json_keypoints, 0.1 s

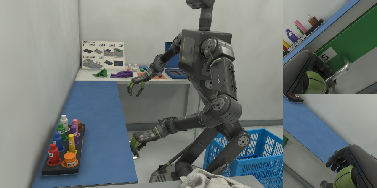R 360 -150 858, 26 3 -96, 95 13 27, 31, tips 15 24 124, 21 70 126, 4 70 125, -13 70 121, -28 73 109. L 416 250 705, 41 -1 -91, -91 2 -41, 0, tips 15 -40 123, 20 -49 123, 4 -45 123, -12 -43 120, -28 -53 109. Base. Camera 576 1206 1321, -18 -93 -32, -98 17 5
{"right": {"points": [328.4, -154.1, 973.5, 335.6, -153.3, 851.0, 384.5, -146.5, 864.7], "thumb": [14.8, 23.7, 124.4], "index": [21.1, 70.2, 125.7], "middle": [3.6, 69.9, 125.3], "ring": [-12.6, 70.3, 121.4], "little": [-28.0, 72.8, 109.1]}, "left": {"points": [366.7, 250.7, 814.9, 406.5, 250.2, 701.2, 424.7, 249.9, 709.4], "thumb": [14.8, -40.4, 123.1], "index": [20.3, -48.6, 123.2], "middle": [4.0, -44.6, 122.7], "ring": [-12.1, -43.4, 120.2], "little": [-27.5, -52.5, 108.7]}, "base": [0.0, 0.0, 0.000]}

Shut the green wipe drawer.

{"right": {"points": [328.5, -153.9, 973.5, 335.6, -153.1, 850.9, 384.8, -146.3, 864.7], "thumb": [14.9, 23.5, 124.4], "middle": [3.6, 70.0, 125.3], "ring": [-12.6, 70.4, 121.4], "little": [-28.0, 73.0, 109.1]}, "left": {"points": [381.3, 252.8, 821.1, 421.9, 252.8, 707.7, 440.7, 252.6, 716.2], "thumb": [18.5, -68.9, 109.0], "index": [19.9, -37.9, 117.8], "middle": [4.9, -41.2, 120.8], "ring": [-12.1, -43.6, 120.1], "little": [-27.3, -51.2, 108.2]}, "base": [-0.1, 0.0, 0.000]}
